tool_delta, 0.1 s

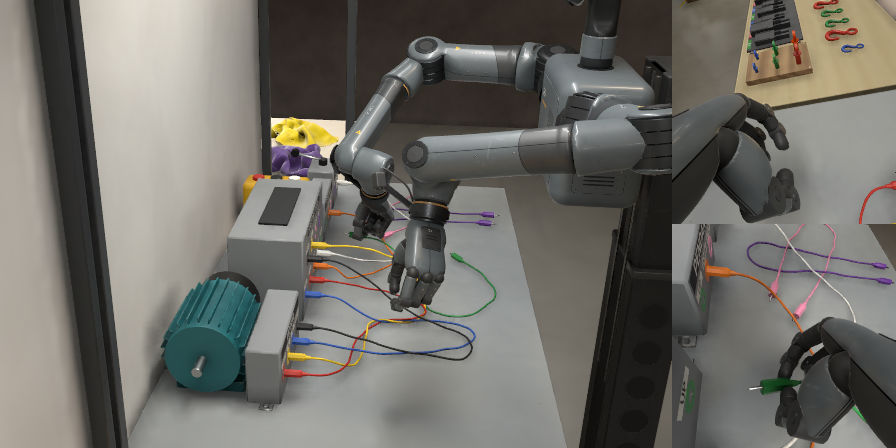R 64 794 1723, -36 93 -6, 56 27 78, 0, tips 14 36 107, 25 57 108, 6 45 63, -14 43 56. L 102 644 1165, -36 93 9, -19 -17 97, 10, tips 17 -28 108, 26 -65 109, 6 -44 75, -13 -41 67. Base. Camera 847, 0 40 92, 100 -1 0

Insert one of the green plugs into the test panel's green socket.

R512492514497499508500t505511495i499490494m500501499r500500500 L500500500500500500501t500500500i500500500m500500500r500500500 B500500500
